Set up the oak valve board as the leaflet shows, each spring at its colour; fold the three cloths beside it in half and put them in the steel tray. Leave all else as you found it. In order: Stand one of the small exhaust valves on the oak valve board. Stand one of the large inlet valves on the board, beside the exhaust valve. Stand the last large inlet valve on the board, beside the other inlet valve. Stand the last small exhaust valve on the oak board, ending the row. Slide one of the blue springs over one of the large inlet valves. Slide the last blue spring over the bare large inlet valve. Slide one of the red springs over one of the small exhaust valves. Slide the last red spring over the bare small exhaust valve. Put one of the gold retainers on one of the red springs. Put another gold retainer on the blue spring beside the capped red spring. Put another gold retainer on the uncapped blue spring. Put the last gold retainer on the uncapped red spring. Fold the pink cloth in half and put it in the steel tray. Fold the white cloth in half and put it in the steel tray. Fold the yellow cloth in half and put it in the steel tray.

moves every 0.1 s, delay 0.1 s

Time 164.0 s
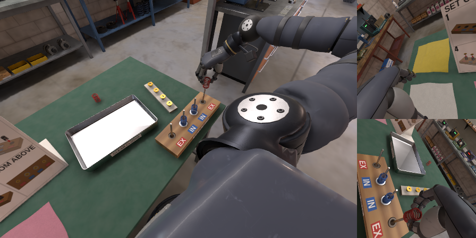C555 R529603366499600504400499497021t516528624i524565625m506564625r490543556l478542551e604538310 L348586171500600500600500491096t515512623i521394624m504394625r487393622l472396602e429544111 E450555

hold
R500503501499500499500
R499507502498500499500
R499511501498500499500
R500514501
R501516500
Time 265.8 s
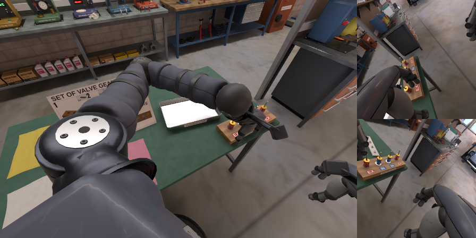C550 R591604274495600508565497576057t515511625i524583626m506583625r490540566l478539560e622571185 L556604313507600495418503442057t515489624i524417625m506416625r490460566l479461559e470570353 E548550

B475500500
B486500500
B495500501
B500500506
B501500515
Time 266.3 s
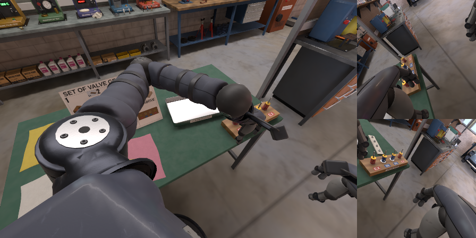C550 R591604274495600508565497576057t515511625i524583626m506583625r490540566l478539560e621571185 L556604313507600495418503442057t515489624i524417625m506416625r490460566l479461559e470570353 E548550

B501500524
R497499500 L497499500 B500500532
L497499501 B500500539
B500500546
B500500552
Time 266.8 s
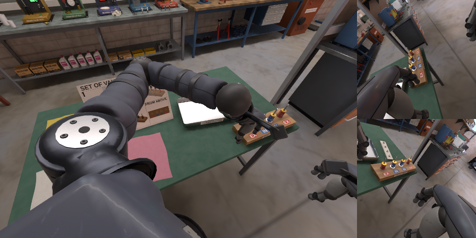C550 R591604274495600508565497576057t515511625i524583626m506583625r490540566l478539560e622571185 L555604313507600495418503442057t515489624i524417625m506416625r490460566l479461559e470570353 E548550

R500500501 B500500558
L499500500 B500500564
B500500569
B500500573
B500500576
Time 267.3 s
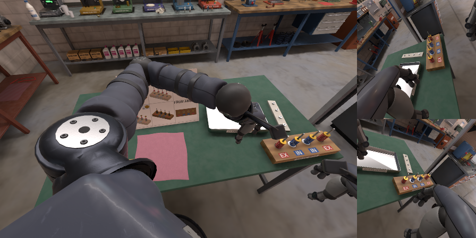C550 R590604274495600508565498576057t515511625i524583626m506583625r490540566l478539560e622571185 L555604313507600494418503442057t515489624i524417625m506416625r490460566l479461559e469570352 E548550

B500500579
R500500500 B500500581
B500500582
B500500582
B500500582
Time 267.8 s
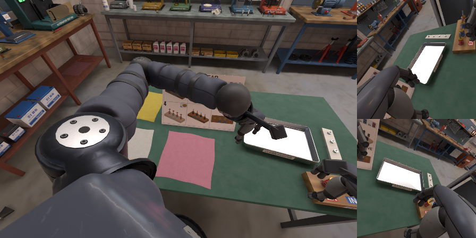C550 R590604274495600508565498576057t515511625i524583626m506583625r490540566l478539560e622571185 L555604313507600494418503442057t515489624i524417625m506416625r490460566l479461559e469570352 E548550

B500500580
B500500577
B500500574
B500500571
B500500566
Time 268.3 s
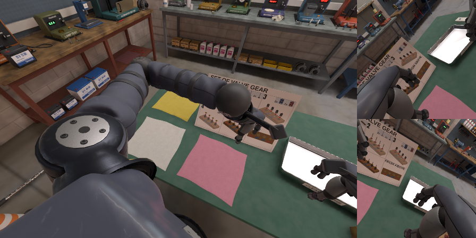C550 R590604274495600507565498576057t515511625i524583626m506583625r490540566l478539560e621571182 L555604313507600494418503442057t515489624i524417625m506416625r490460566l479461559e473570353 E548550

B500500560
B500500553
B500500547
B500500540
R501500499 B500500532
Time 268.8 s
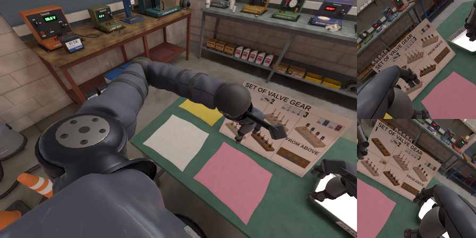C550 R590604274495600507565498576057t515511625i524583626m506583625r490540566l478539560e621571184 L555604313507600494418503442057t515489624i524417625m506416625r490460566l479461559e471570353 E548550

B500500524
L501500499 B500500517
R501500498 B500500509
L501500499
hold
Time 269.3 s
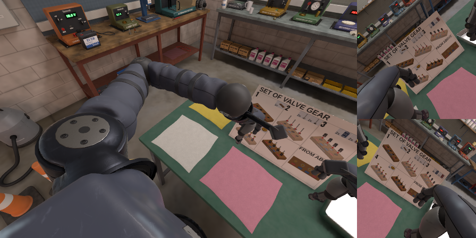C550 R591604274495600507565498576057t515511625i524583626m506583625r490540566l478539560e622571184 L556604313507600494418503442057t515489624i524417625m506416625r490460566l479461559e470570352 E548550

hold
hold
hold
E491501
E467504
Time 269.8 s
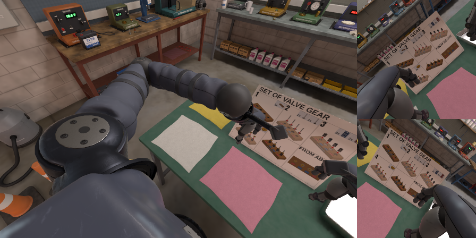C550 R590604274495600508565498576057t515511625i524583626m506583625r490540566l478539560e622571185 L555604313507600494419503442057t515489624i524417625m506416625r490460566l479461559e469570352 E547550

E434507
E402510
E380513
E373513
E383512
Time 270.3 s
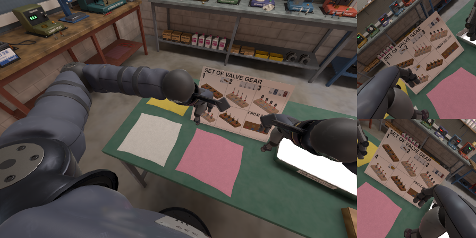C553 R556603313492600504520498598057t515511625i524583626m506583625r490540566l478539560e626569250 L506603330509600499457503410057t515489624i524417625m506416625r490460566l479461559e412569323 E519553

E409509
E445506
hold
hold
hold
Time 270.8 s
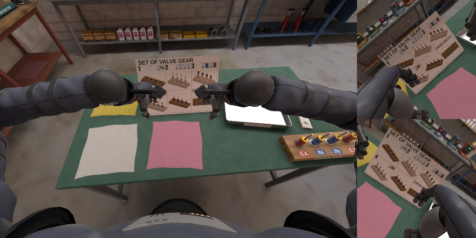C555 R526602327491600501488498599057t515511625i524583626m506583625r490540566l478539560e612569290 L473602327509600502488503401057t515489624i524417625m506416625r490460566l479461559e386568291 E500555

hold
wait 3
R500503500e500504500 L500504500e500504500
R500510500e500510500 L500510500e500510500
R500517500e500516500 L500516500e500517500
R500522500e500521500 L500521500e500521500
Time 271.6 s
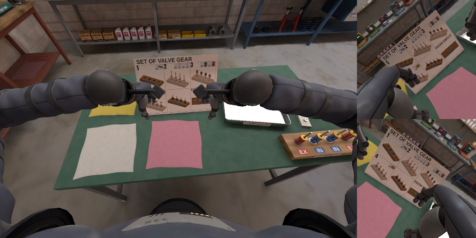C555 R525602327491600501488498599057t515511625i524583626m506583625r490540566l478539560e612569290 L473602327509600502488503401057t515489624i524417625m506416625r490460566l479461559e386568290 E500555

R500526500e500524499 L500526500e500524499
R500524500e500523499 L500524500e500522499
R500520500e500520499 L500520500e500519500
R500518499e500518500 L500518500e500518500
R500518499e500518500 L500518500e500519500
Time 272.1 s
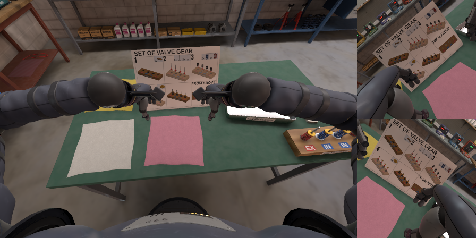C555 R525604327491600501488498599057t515511625i524583626m506583625r490540566l478539560e612571290 L473604327509600502488503401057t515489624i524417625m506416625r490460566l479461559e386570290 E500555

R500519500e500519500 L500519500e500519500
R500519500e500519500 L500519500e500519500
R500518500e500519500 L500518499e500519500
R500518500e500518500 L500518499e500518500
R500518500e500518500 L500518500e500518500
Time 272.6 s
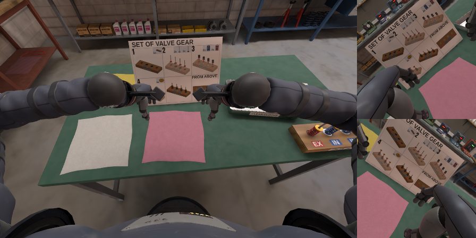C555 R525604327491600501488498599057t515511625i524583626m506583625r490540566l478539560e612571289 L473604327509600502488503401057t515489624i524417625m506416625r490460566l479461559e386570290 E500555

R500517500e500518500 L500517500e500518500
R500515500e500517501 L500515500e500516501
R500511500e500514502 L500511500e500514502
hold
hold
